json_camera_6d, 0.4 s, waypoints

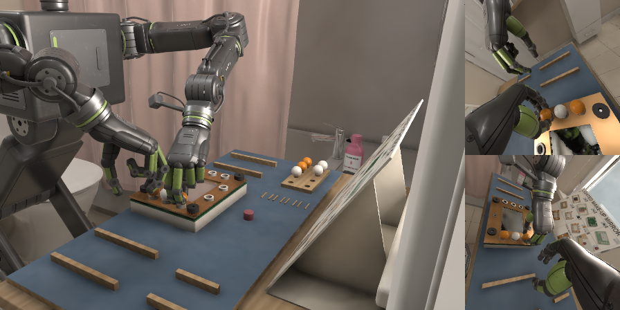R -169 53 668, -4 94 35, 91 -11 41, 37, tips 15 21 124, 24 73 125, 6 73 125, -10 40 66, -21 39 59. L -104 81 785, -2 94 33, 23 -32 92, 17, tips 15 -29 124, 24 -62 126, 6 -61 124, -10 -41 57, -22 -41 52. Base. Camera 423, 3 -94 -34
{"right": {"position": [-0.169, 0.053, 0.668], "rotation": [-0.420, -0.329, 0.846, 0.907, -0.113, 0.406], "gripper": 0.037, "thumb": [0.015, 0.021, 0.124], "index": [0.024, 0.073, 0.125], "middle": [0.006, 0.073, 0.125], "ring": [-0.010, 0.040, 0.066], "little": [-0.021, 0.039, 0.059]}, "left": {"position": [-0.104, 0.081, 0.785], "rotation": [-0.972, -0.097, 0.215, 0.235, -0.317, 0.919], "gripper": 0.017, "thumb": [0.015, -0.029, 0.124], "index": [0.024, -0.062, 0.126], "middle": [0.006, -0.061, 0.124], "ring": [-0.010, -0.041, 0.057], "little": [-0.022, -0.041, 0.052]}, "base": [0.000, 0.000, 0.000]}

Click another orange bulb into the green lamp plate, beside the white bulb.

{"right": {"position": [-0.169, 0.053, 0.668], "rotation": [-0.420, -0.330, 0.845, 0.907, -0.112, 0.407], "gripper": 0.037, "thumb": [0.015, 0.021, 0.124], "index": [0.024, 0.073, 0.126], "middle": [0.006, 0.073, 0.125], "ring": [-0.010, 0.040, 0.065], "little": [-0.021, 0.039, 0.059]}, "left": {"position": [-0.105, 0.100, 0.794], "rotation": [-0.972, -0.101, 0.214, 0.236, -0.324, 0.916], "gripper": 0.002, "thumb": [0.018, -0.053, 0.116], "index": [0.022, -0.049, 0.121], "middle": [0.006, -0.052, 0.120], "ring": [-0.010, -0.044, 0.055], "little": [-0.021, -0.041, 0.051]}, "base": [0.000, 0.000, 0.000]}
